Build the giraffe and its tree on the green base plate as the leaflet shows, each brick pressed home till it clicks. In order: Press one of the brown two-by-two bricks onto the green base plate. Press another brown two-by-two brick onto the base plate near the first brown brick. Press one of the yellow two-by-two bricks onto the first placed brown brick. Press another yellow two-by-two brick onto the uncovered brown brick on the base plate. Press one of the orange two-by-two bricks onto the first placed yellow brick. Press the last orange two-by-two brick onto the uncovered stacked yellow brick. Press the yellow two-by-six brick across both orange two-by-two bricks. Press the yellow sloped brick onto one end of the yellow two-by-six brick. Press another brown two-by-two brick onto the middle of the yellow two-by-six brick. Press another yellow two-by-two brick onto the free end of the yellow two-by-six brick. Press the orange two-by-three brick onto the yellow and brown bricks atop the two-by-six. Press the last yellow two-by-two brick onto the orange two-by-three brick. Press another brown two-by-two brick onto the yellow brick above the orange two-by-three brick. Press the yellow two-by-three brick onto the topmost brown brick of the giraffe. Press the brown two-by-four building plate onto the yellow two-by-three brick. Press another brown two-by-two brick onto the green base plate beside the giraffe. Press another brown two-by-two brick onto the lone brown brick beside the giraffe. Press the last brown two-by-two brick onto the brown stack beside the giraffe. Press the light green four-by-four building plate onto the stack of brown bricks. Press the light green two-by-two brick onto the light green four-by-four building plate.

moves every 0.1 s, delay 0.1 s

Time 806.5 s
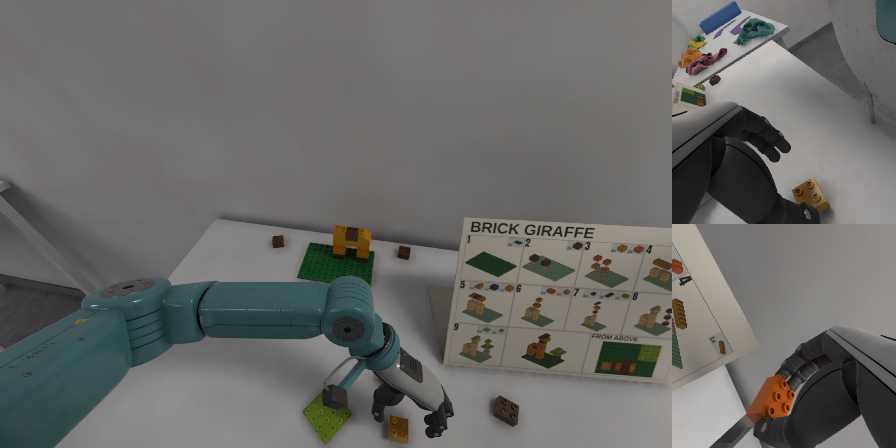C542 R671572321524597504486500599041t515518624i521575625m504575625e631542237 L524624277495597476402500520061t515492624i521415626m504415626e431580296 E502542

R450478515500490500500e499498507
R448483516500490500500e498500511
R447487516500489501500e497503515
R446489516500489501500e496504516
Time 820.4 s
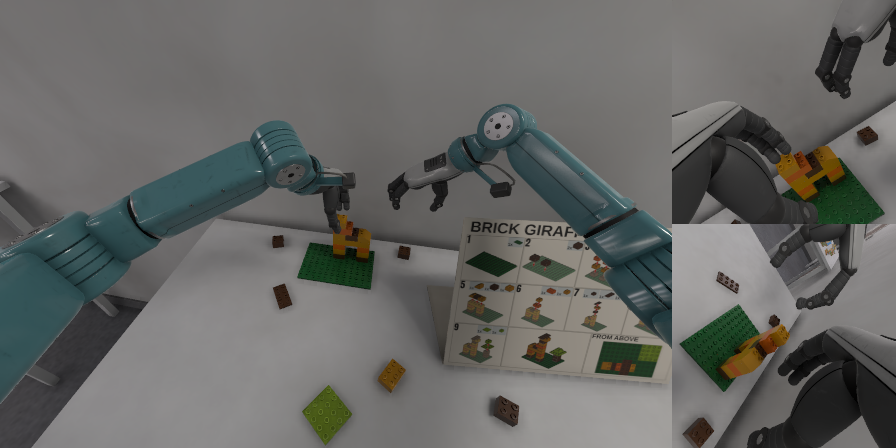C542 R542589368506597525402501519064t515507624i521586626m504586626e590559291 L500587356525597496479501402056t515489624i521417626m504418625e419559303 E502542

B503516494
B506531490
B508540488
B508540488
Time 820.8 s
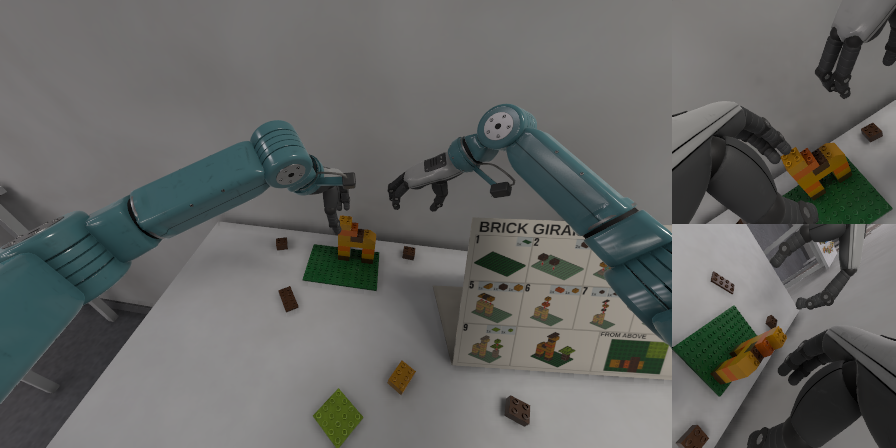C542 R542589368505597525402501519064t515507624i521586626m504586626e591559291 L500587356524597496479501402056t515489624i521417626m504418625e420559302 E502542

B506529490
B502513495
hold
R503500499
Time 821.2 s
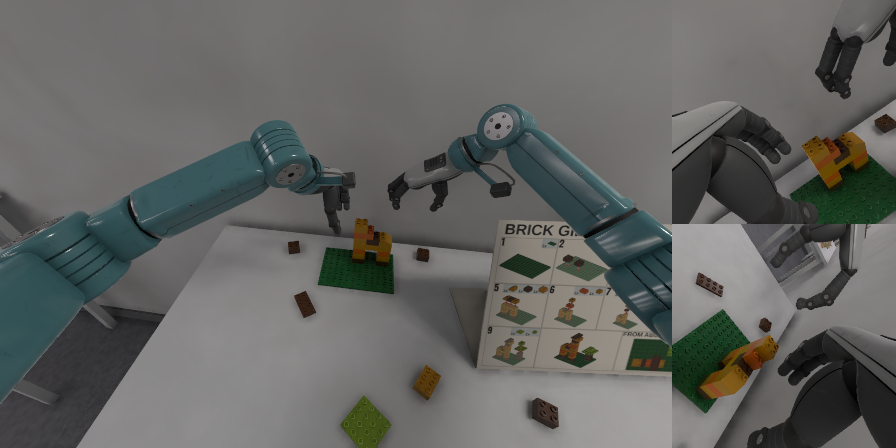C542 R542589368506597525402501519064t515507624i521586626m504586626e590559291 L500587356525597496479501402056t515489624i521417626m504418625e419559303 E502542

L500500500
hold
hold
hold
